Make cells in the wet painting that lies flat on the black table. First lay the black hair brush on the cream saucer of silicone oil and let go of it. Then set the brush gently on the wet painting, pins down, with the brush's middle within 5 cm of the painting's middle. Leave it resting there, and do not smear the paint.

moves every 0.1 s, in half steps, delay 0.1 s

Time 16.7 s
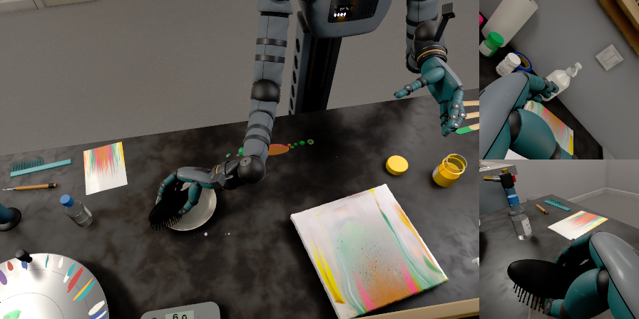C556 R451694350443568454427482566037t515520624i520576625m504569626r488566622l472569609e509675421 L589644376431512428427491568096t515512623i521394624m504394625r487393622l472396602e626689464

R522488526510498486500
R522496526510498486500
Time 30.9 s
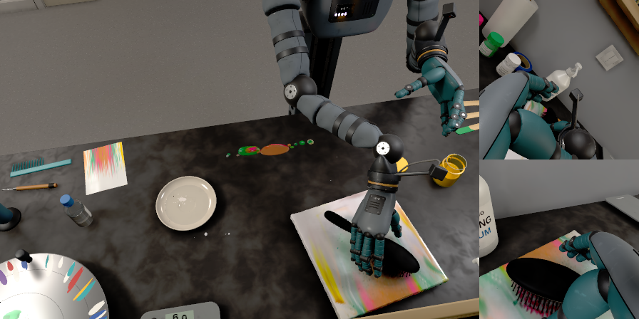C556 R570692318529586459437485424096t515488623i522606624m504607626r487607622l472604602e530662410 L589644376431512428428491568096t515512623i521394624m504394625r487393622l472396602e626689464

R496468506
R496450508
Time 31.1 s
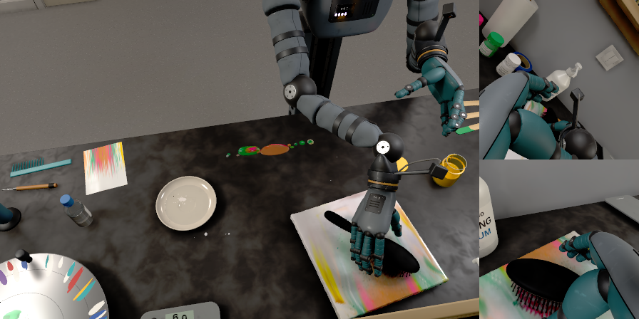C556 R570690318529586459437485424096t515488623i522606624m504607626r487607622l472604602e529662409 L589644376431512428428491568096t515512623i521394624m504394625r487393622l472396602e626689464

R494438512
R490428518
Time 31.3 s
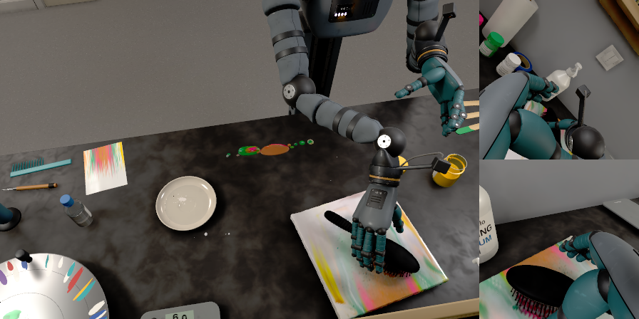C556 R570685319529586459437485424096t515488623i522606624m504607626r487607622l472604602e529661409 L589644376431512428428491568096t515512623i521394624m504394625r487393622l472396602e626689464

R486426528e482486488
R486432538
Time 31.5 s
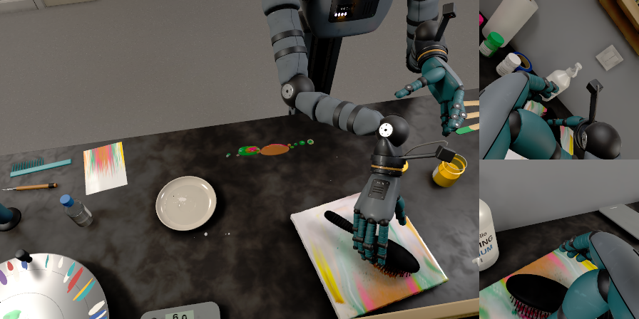C556 R569677320529586459437485424096t515488623i522606624m504607626r487607622l472604602e527660408 L589644376431512428428491568096t515512623i521394624m504394625r487393622l472396602e626689464

R484442546
R486456548
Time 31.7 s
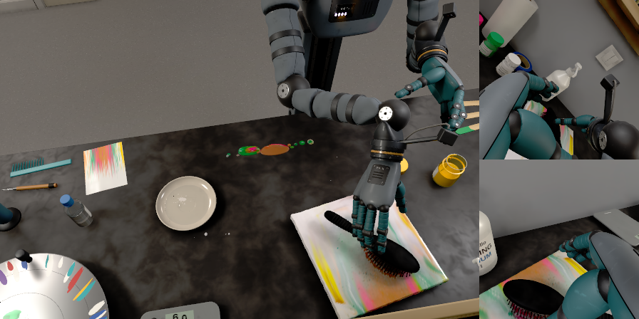C556 R568670324529586459437485424096t515488623i522606624m504607626r487607622l472604602e525659407 L589644376431512429428491568096t515512623i521394624m504394625r487393622l472396602e626689464

R486468544
R488476536
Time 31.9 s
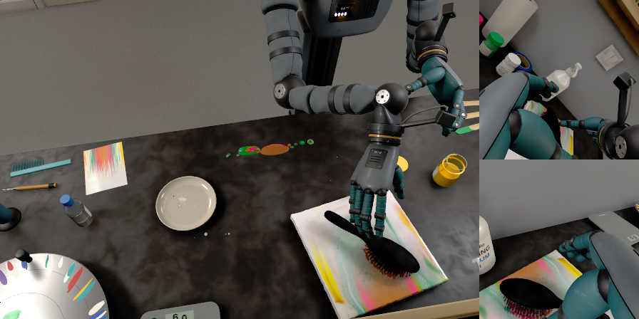C556 R566664329529586459437485424096t515488623i522606624m504607626r487607622l472604602e523660407 L589644376431512429428491568096t515512623i521394624m504394625r487393622l472396602e626689464

R490482530
R494490518
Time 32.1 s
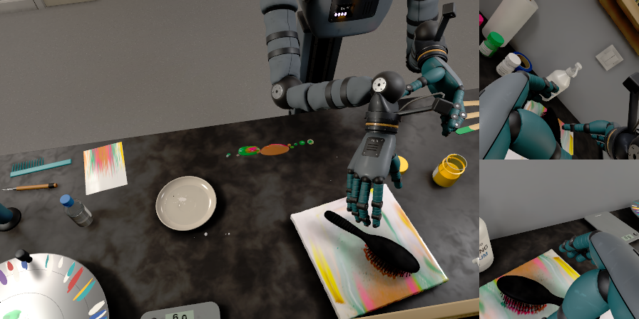C556 R565662333529586459437485424096t515488623i522606624m504607626r487607622l472604602e522661408 L589644376431512429428491568096t515512623i521394624m504394625r487393622l472396602e626689464

hold
hold
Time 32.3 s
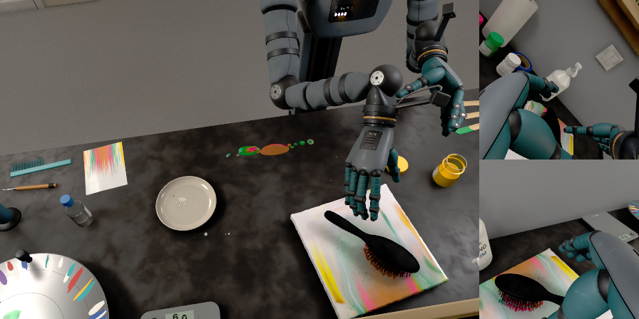C556 R564660335529586459437485424096t515488623i522606624m504607626r487607622l472604602e521661408 L589644376431512428428491568096t515512623i521394624m504394625r487393622l472396602e626689464

hold
hold
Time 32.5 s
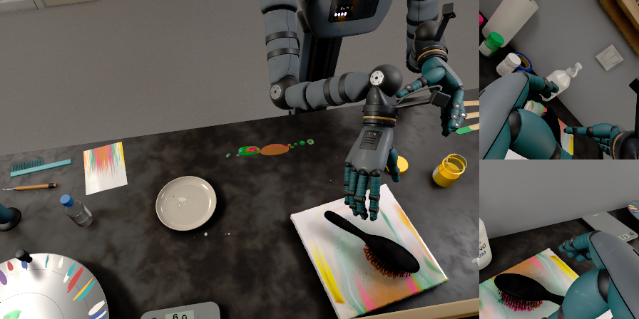C556 R564661335529586459437485424096t515488623i522606624m504607626r487607622l472604602e521661408 L589644376431512428428491568096t515512623i521394624m504394625r487393622l472396602e626689464

R502498502
hold
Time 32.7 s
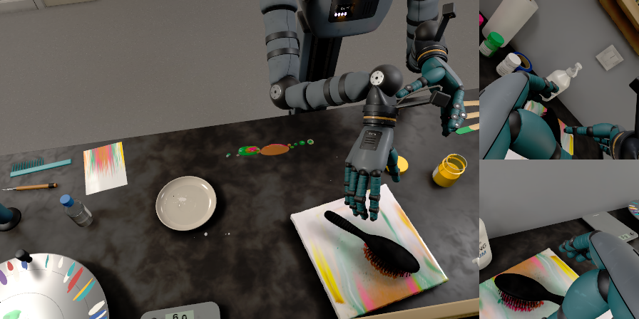C556 R564661335529586459437485424096t515488623i522606624m504607626r487607622l472604602e521661408 L589644376431512428427491568096t515512623i521394624m504394625r487393622l472396602e626689464

hold
hold
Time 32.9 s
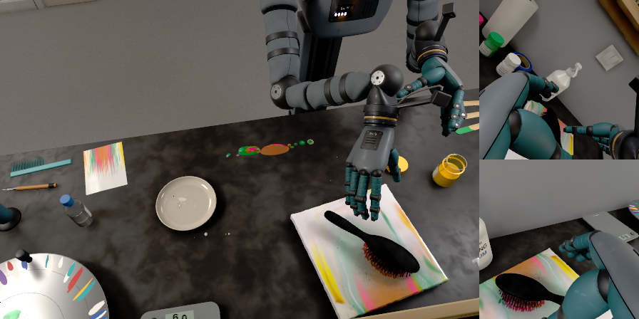C556 R564660335529586459437485424096t515488623i522606624m504607626r487607622l472604602e521661408 L589644376431512428427491568096t515512623i521394624m504394625r487393622l472396602e626689464

hold
hold
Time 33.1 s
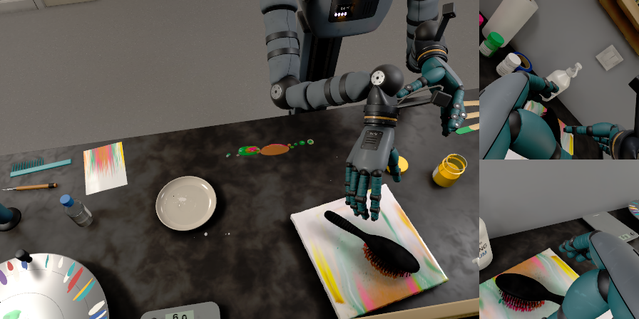C556 R564660335529586459437485424096t515488623i522606624m504607626r487607622l472604602e521661408 L589644376431512428428491568096t515512623i521394624m504394625r487393622l472396602e626689464

hold
hold
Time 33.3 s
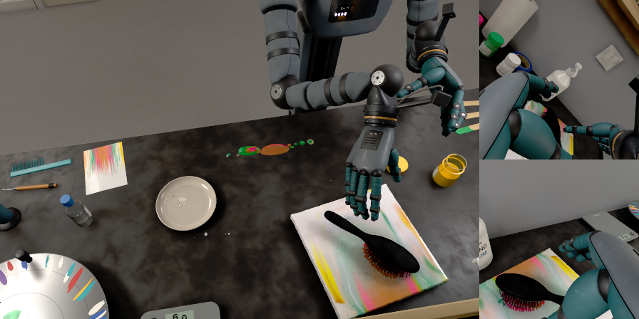C556 R564660335529586459437485424096t515488623i522606624m504607626r487607622l472604602e521661408 L589644376431512428428491568096t515512623i521394624m504394625r487393622l472396602e626689464

hold
hold
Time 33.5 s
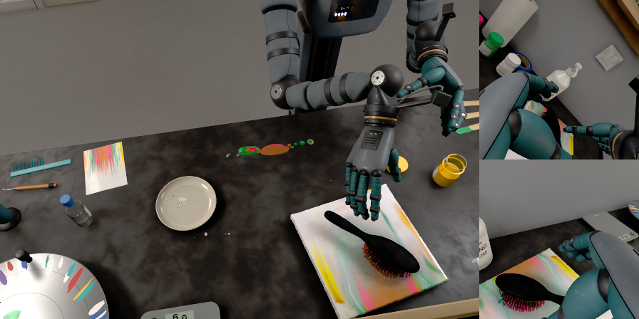C556 R564660335529586459437485424096t515488623i522606624m504607626r487607622l472604602e521661408 L589644376431512428428491568096t515512623i521394624m504394625r487393622l472396602e626689464

hold
hold
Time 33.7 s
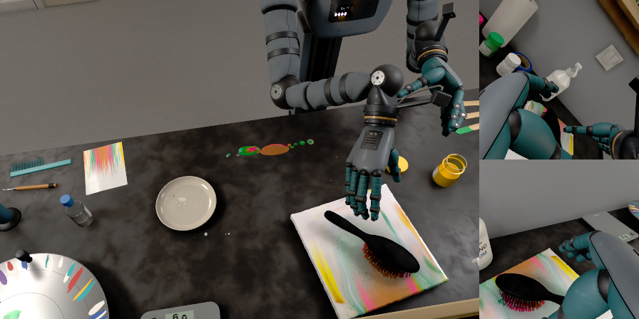C556 R564660335529586459437485424096t515488623i522606624m504607626r487607622l472604602e521661408 L589644376431512428428491568096t515512623i521394624m504394625r487393622l472396602e626689464

hold
hold
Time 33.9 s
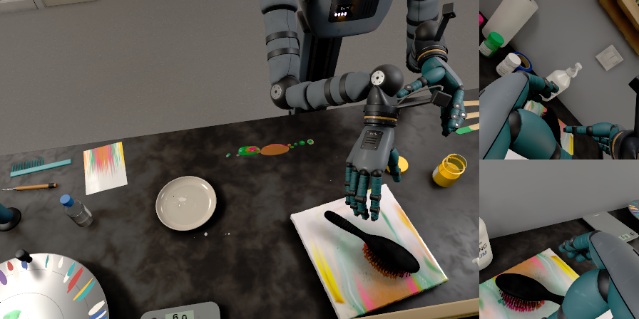C556 R564660335529586459437485424096t515488623i522606624m504607626r487607622l472604602e521661408 L589644376431512428428491568096t515512623i521394624m504394625r487393622l472396602e626689464

hold
hold
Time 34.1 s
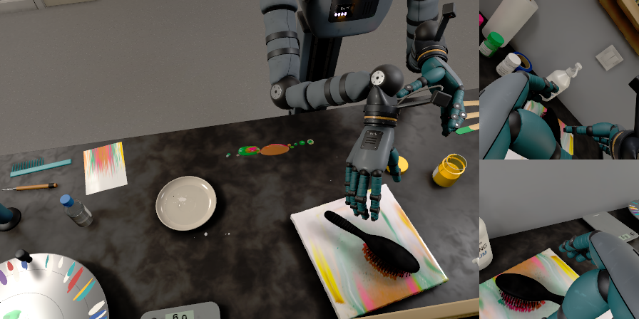C556 R564660335529586459437485424096t515488623i522606624m504607626r487607622l472604602e521661408 L589644376431512428428491568096t515512623i521394624m504394625r487393622l472396602e626689464

hold
hold
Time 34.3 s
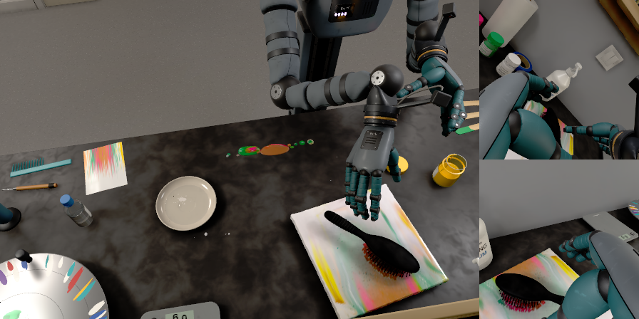C556 R564660335529586459437485424096t515488623i522606624m504607626r487607622l472604602e521661408 L589644376431512428428491568096t515512623i521394624m504394625r487393622l472396602e626689464

hold
hold
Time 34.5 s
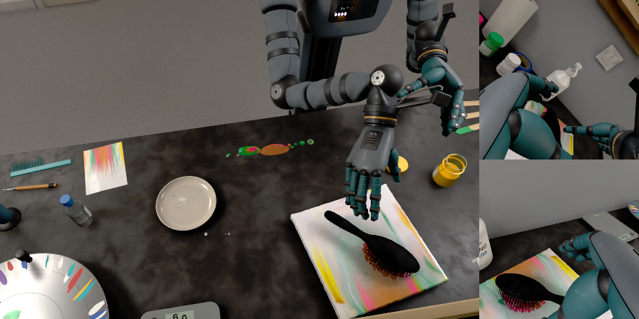C556 R564660335529586459437485424096t515488623i522606624m504607626r487607622l472604602e521661408 L589644376431512428428491568096t515512623i521394624m504394625r487393622l472396602e626689464

hold
hold
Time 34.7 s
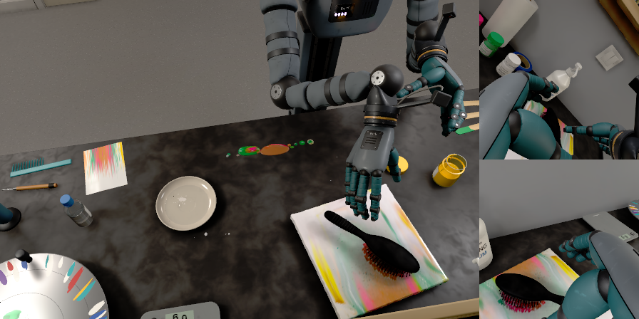C556 R564660335529586459437485424096t515488623i522606624m504607626r487607622l472604602e521661408 L589644376431512428428491568096t515512623i521394624m504394625r487393622l472396602e626689464

hold
hold
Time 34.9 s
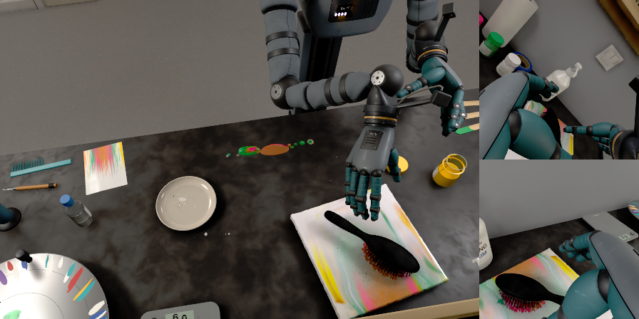C556 R564660335529586459437485424096t515488623i522606624m504607626r487607622l472604602e521661408 L589644376431512428428491568096t515512623i521394624m504394625r487393622l472396602e626689464

hold
hold
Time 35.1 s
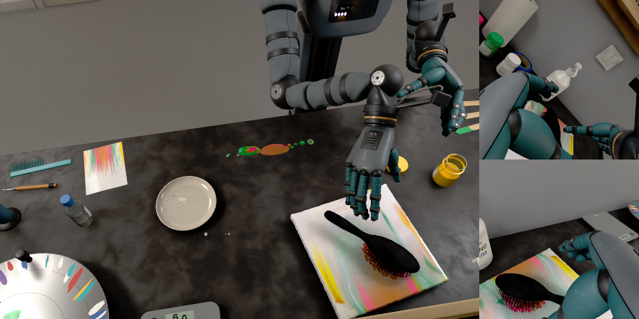C556 R564660335529586459437485424096t515488623i522606624m504607626r487607622l472604602e521661408 L589644376431512428428491568096t515512623i521394624m504394625r487393622l472396602e626689464

hold
hold
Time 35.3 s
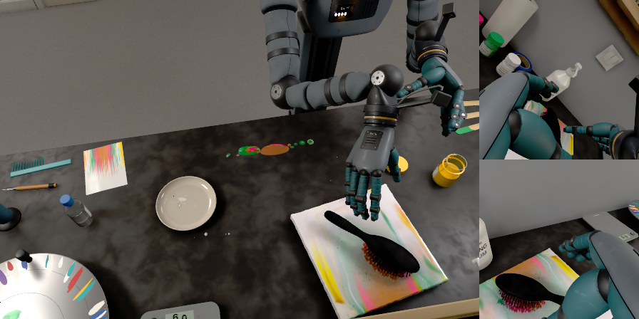C556 R564660335529586459437485424096t515488623i522606624m504607626r487607622l472604602e521661408 L589644376431512428428491568096t515512623i521394624m504394625r487393622l472396602e626689464

hold
hold
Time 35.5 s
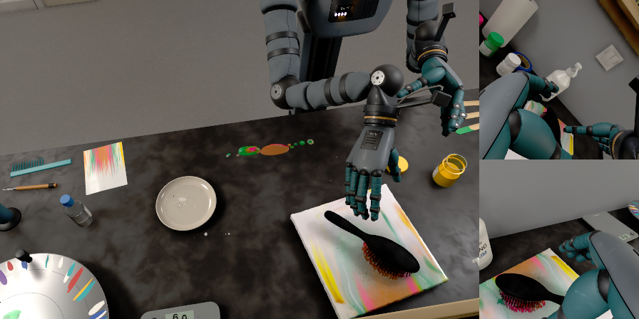C556 R564660335529586459437485424096t515488623i522606624m504607626r487607622l472604602e521661408 L589644376431512428428491568096t515512623i521394624m504394625r487393622l472396602e626689464

hold
hold
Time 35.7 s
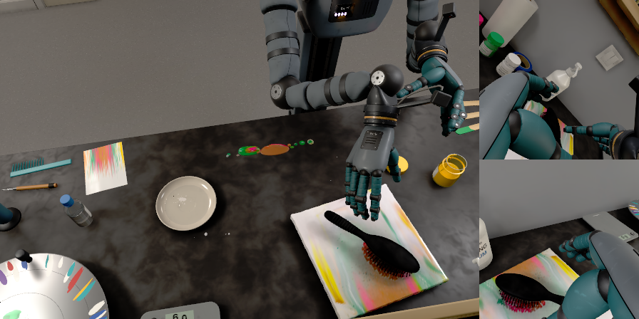C556 R564660335529586459437485424096t515488623i522606624m504607626r487607622l472604602e521661408 L589644376431512428428491568096t515512623i521394624m504394625r487393622l472396602e626689464

hold
hold
